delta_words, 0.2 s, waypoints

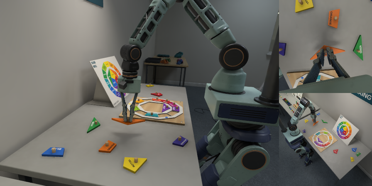R -36 337 734, -1 100 1, -100 -1 1, 11. Base. Camera 427, 1 29 96, 100 -4 0

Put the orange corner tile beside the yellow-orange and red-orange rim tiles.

R right 11 up 8 away 32 tipaway 1 cw 15 close 11 B500500500
